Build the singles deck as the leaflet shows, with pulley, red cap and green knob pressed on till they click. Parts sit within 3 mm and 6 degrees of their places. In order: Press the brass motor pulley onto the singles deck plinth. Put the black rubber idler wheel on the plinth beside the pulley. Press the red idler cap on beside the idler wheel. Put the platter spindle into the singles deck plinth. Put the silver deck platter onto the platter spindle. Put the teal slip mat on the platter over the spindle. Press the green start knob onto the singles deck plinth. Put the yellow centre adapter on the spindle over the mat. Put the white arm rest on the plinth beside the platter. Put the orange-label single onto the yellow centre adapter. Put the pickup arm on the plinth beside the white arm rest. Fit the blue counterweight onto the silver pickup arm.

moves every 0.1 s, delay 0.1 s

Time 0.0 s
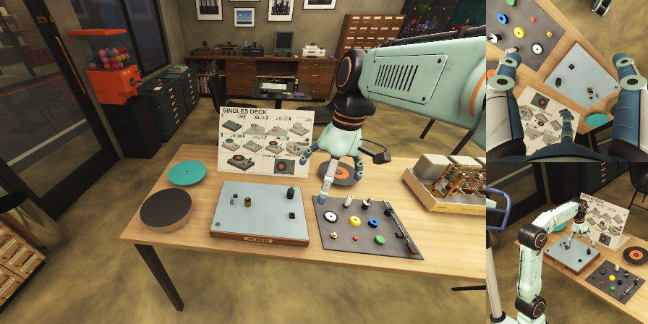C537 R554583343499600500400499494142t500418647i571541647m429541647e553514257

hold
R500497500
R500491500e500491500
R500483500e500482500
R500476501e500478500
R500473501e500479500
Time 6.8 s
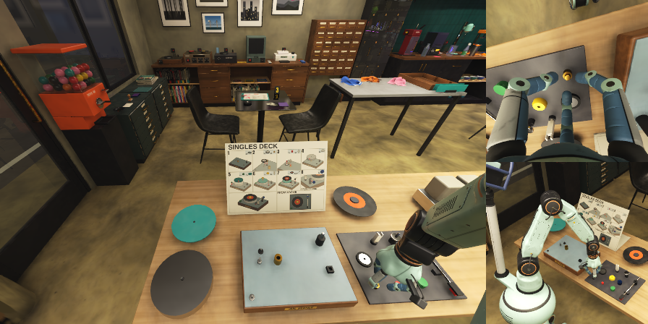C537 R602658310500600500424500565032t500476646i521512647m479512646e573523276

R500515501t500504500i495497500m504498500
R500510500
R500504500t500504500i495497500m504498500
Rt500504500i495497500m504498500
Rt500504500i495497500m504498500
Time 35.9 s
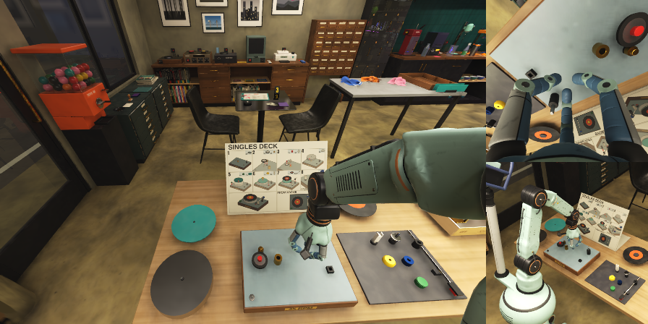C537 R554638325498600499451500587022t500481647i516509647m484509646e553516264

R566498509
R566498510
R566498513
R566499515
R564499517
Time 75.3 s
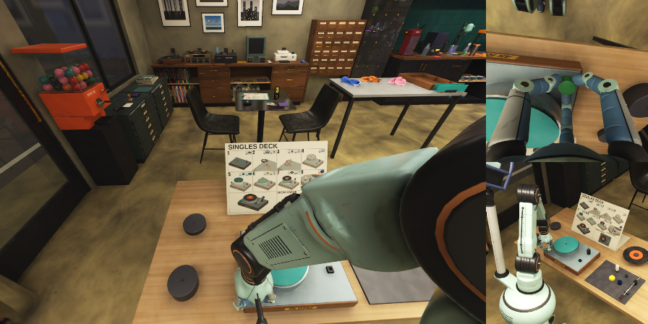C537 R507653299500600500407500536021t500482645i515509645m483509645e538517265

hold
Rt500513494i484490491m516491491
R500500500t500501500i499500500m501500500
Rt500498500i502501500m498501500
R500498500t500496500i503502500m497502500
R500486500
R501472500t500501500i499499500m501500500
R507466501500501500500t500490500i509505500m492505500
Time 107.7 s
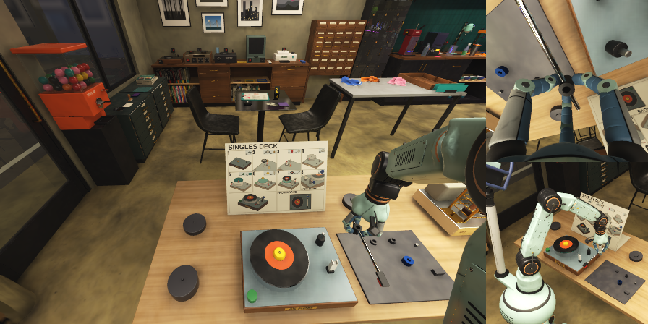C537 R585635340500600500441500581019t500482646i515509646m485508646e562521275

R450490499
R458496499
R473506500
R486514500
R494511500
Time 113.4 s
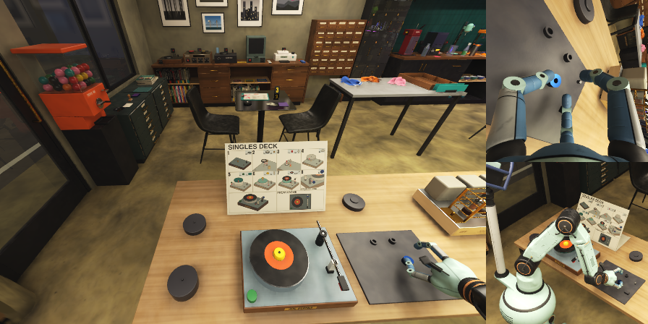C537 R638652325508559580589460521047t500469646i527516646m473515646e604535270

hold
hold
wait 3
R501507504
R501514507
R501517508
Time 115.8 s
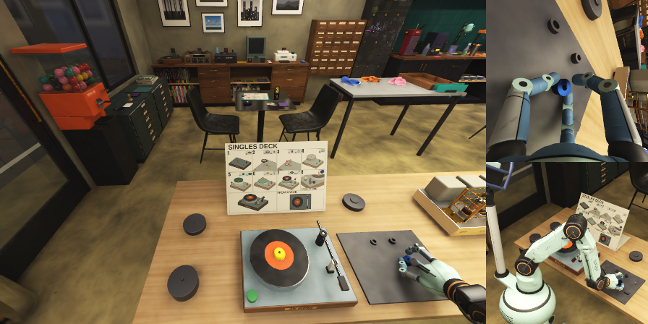C537 R639662329507559581589459521025t500478647i515509645m481513647e609542275

Rt500505498m505494498
R500498500
R499488501i499499500
R498479502499500500500m506493497
R493478504496500500500
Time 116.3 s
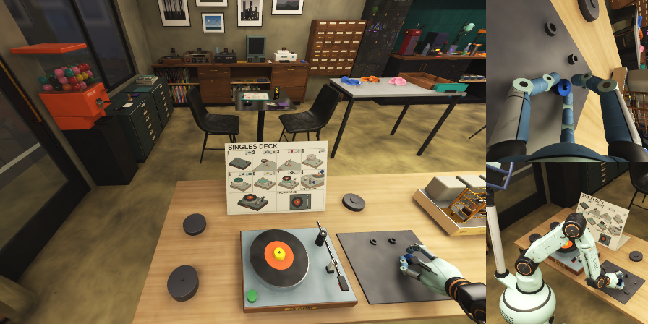C537 R638657329508559580589460521025t500479647i514508645m481513647e606538274

R488482507492500500500t500505498
R481485512487499501500
R476487515483498501500
R474487516482498501500
R473487516482499501500
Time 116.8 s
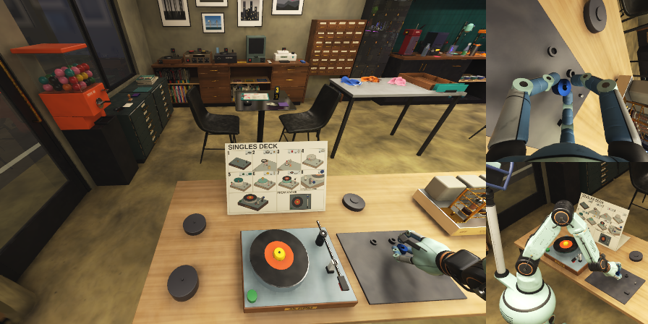C537 R628649335505577564589467532024t500479647i513508645m481513647e587527273

R474487516482499500500
R477488515483499500500
R477489515484499501500
R477491514484499501500
R476491514484499501500
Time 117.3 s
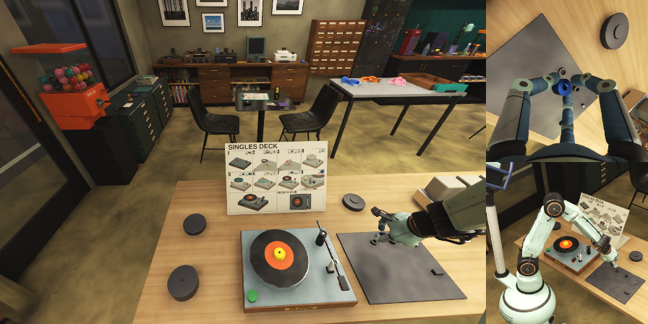C537 R615644343504593538588479543024t500479647i513508645m481513647e574523274

R475492514483499500500m505492497
R473492514481499500500
R472493515480499500500
R472495515481500500500
R472498514482500500500
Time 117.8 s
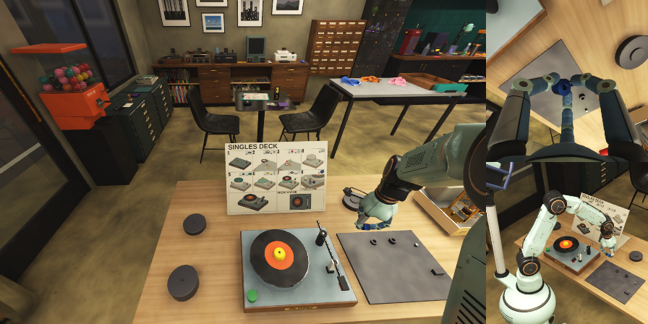C537 R600640350503600505587495549024t500478647i513508645m480512647e569527283

R471499513481499501500
R470501514481499501500
R469502514481499501500
R469504513481499501500
R469505513482498501500
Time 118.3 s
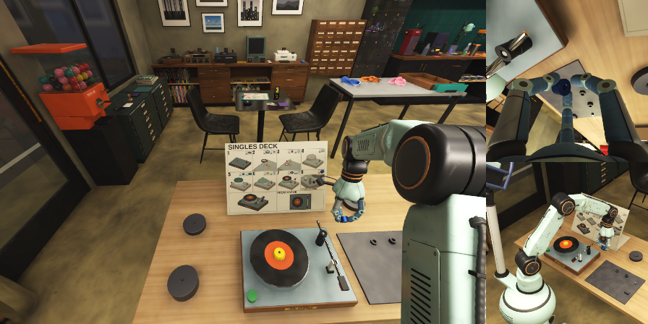C537 R583640357502595470586513549024t500478647i513508645m480512647e565541301

R470505513482499501500
R471505511483499500500
R474506508486499500500
R479506504489499501500
R482507500492500501500
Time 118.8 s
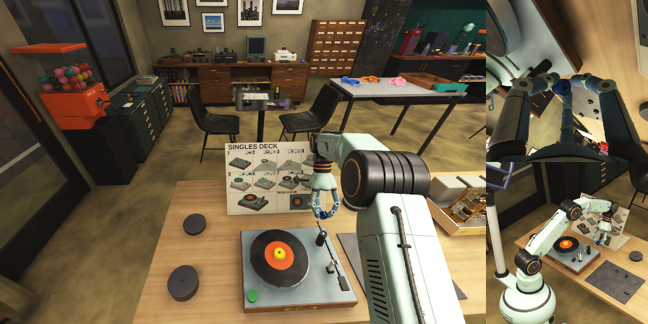C537 R569642361503583445585527546024t500478647i513508645m480512647e560560315

R484507499495500500500
R491504499498500500500
hold
hold
hold
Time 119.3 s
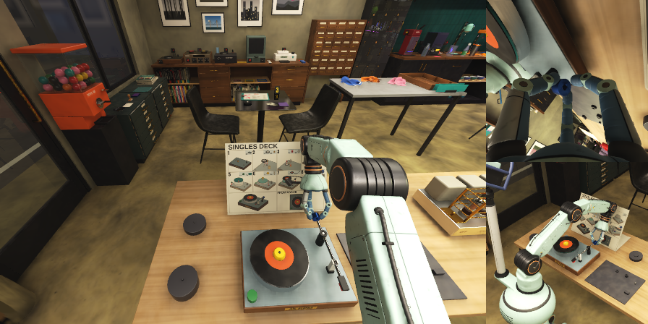C537 R565644361503581441585529544024t500478647i513508645m480512647e558564317

hold
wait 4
R499499497500501500500
R498498493499501500500
R499498491
R500499491
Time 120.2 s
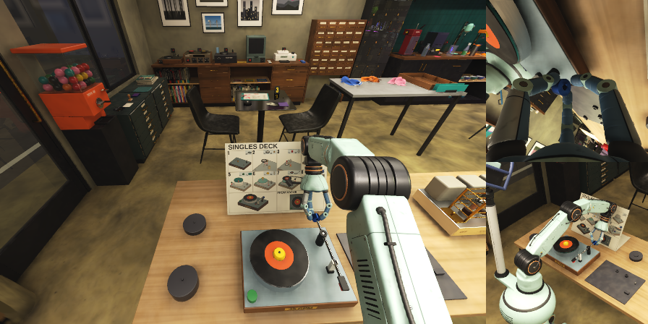C537 R564644359502580441585530543024t500478647i513508645m480512647e558561316

R500499495
hold
hold
hold
R501500495
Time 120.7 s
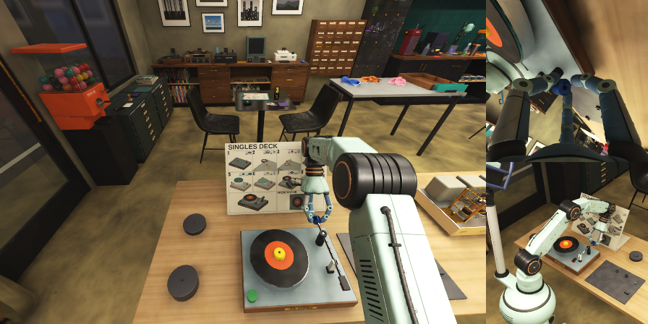C537 R564644357502580440585530543024t500478647i513508645m480512647e558560315

R501500489
R501500487
R501500488
R501500489
R501500490
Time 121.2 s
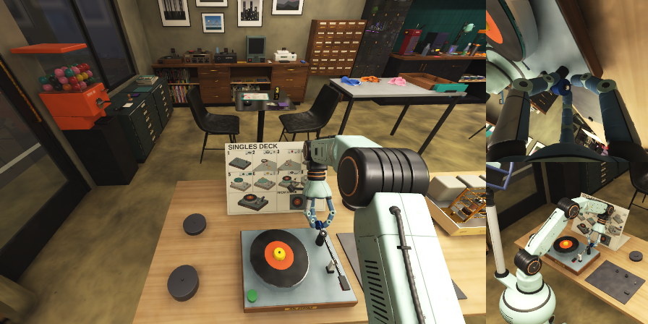C537 R565644351502580441585530543024t500478647i513508645m480512647e558554311

R500500493
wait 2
R500500500
Rt500504499m503494498
Rt500501500m501498500
Rt500499500i501501500m499501500
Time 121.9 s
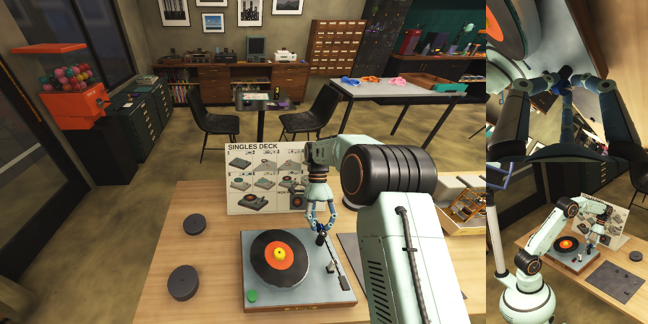C537 R565644349502580440585530543025t500478647i513508645m480512647e558553310

Rt500497500i503502500m497502500
Rt500495499i505503500m496502499
Rt500491499i511506501m492504499
Rt500493500i510506502m495502500
Rt500496500m497501500
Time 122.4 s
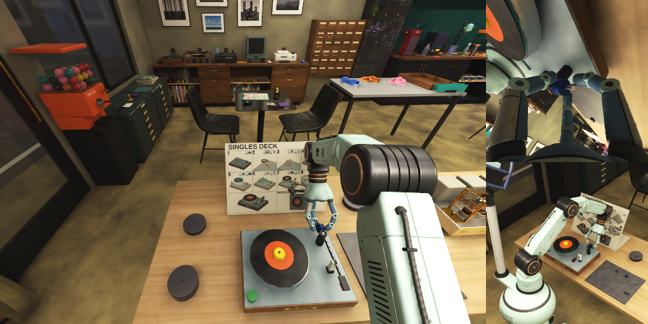C537 R565644349502580440585530543040t500470647i521512645m475516647e558553311

R500498501i504502501
R500491507
R500483513t500501500
R499478515i501501500
R499476514
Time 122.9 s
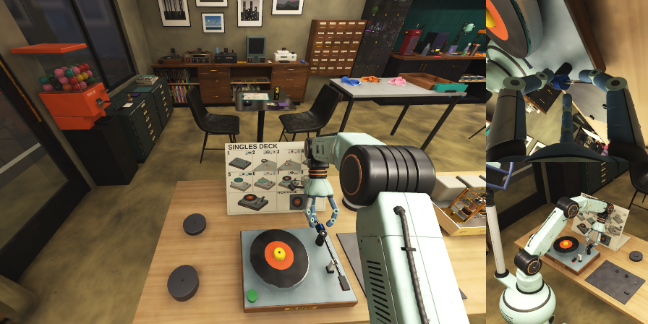C537 R565639353502580440585530543046t500469647i526515646m473516647e558554311

R500473511
R500471507
R500472504
R500476501
R500485500
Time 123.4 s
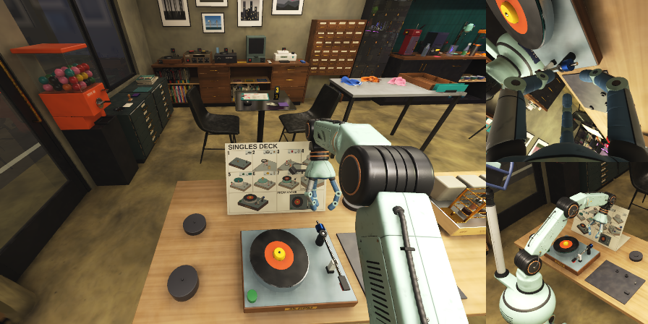C537 R565624357502580441585530543046t500469647i527516647m473516647e558552310

hold
hold
hold
hold
hold
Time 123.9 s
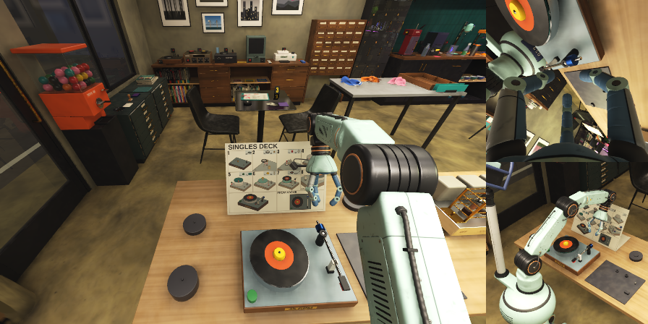C537 R565621357502580440585530543046t500469647i527516647m473516647e558552310

hold
hold
hold
hold
hold
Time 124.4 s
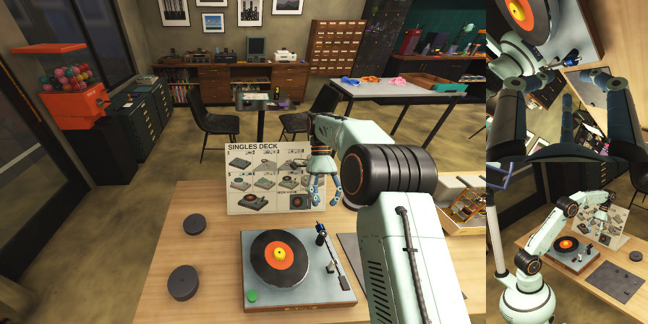C537 R565621357502580440585530543046t500469647i527516647m473516647e558552310

hold
hold
hold
hold
hold
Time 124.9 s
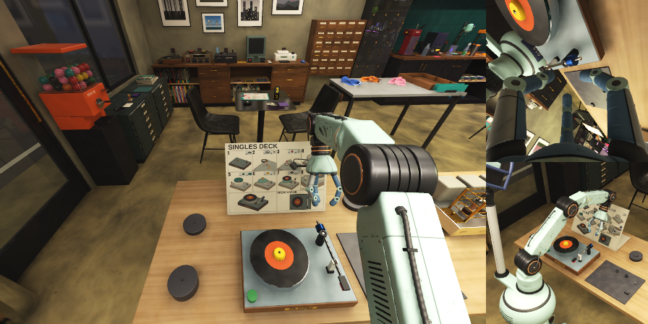C537 R565621357502580440585530543046t500469647i527516647m473516647e558552310

done
